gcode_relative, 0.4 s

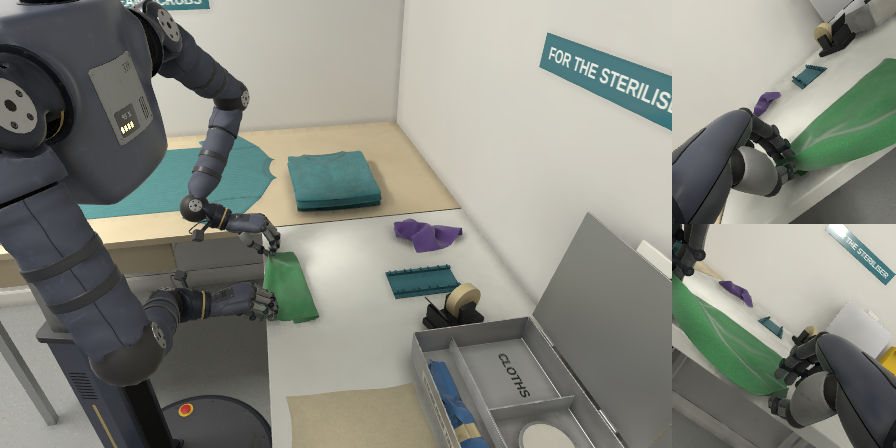R 275 67 869, 55 22 -81, 75 30 59, 20, tips 15 29 124, 21 64 126, 4 64 126, -12 65 122, -28 67 109. L 250 266 891, 42 4 -91, -90 -8 -42, 1, tips 16 -41 123, 21 -56 124, 4 -57 125, -13 -52 122, -28 -54 109. Base. Camera 496 -663 1611, -6 83 -56, 100 6 -1

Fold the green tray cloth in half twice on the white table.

T1 G91 G1 X0.7 Y0.2 Z-0.2 A0.0 B0.0 C0.0 S9.4
T1 M100 (thumb) 0.3 5.0 -0.3
T1 M100 (index) 0.0 -6.1 0.0
T1 M100 (middle) 0.0 -5.1 0.7
T1 M100 (ring) 0.0 -6.1 0.0
T1 M100 (little) 0.0 -5.1 0.0
T2 G91 G1 X0.0 Y0.0 Z0.0 A0.0 B0.0 C0.0 S0.0
